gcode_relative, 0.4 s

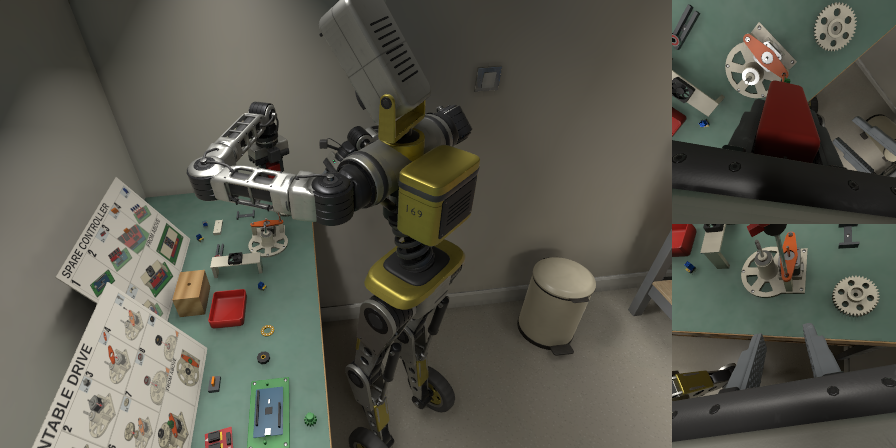R 375 -26 137, 28 62 -73, 91 -42 0, 42. L 446 95 215, 0 0 -100, -15 -99 0, 42. Base. Camera -508 727 902, 58 -53 -61, -71 -70 -6

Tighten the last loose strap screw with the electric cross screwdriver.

T2 G91 G1 X-0.7 Y5.0 Z21.0 A0.0 B0.0 C0.8 S32.4
